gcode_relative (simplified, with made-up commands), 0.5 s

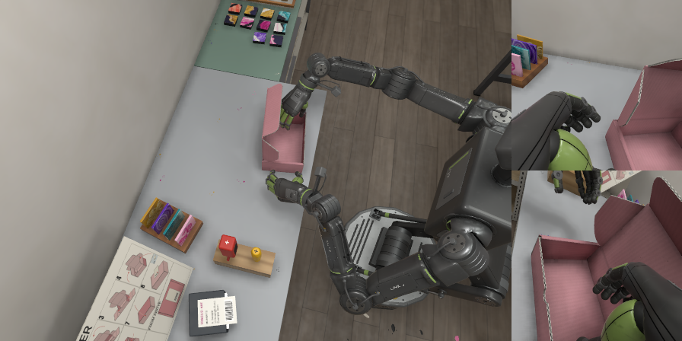R 635 -55 967, -1 1 -100, 33 94 0, 60, tips 15 9 125, 21 85 125, 4 84 125, -13 85 121, -28 87 110. L 570 168 992, 33 -68 -65, -90 -44 0, 65, tips 15 -7 124, 21 -87 126, 4 -87 125, -13 -88 122, -28 -89 109. Base. Camera 432 629 2025, 20 -38 -90, -89 -45 -1

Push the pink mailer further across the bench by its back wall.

T1 G91 G1 X5.8 Y27.2 Z-8.5 A5.2 B-3.5 C-22.0 S44.6
T1 M100 (thumb) 0.0 8.0 -0.1
T1 M100 (index) -0.1 -12.9 0.0
T1 M100 (middle) 0.0 -10.5 0.0
T1 M100 (ring) 0.0 -8.8 0.0
T1 M100 (little) 0.8 -12.0 0.2
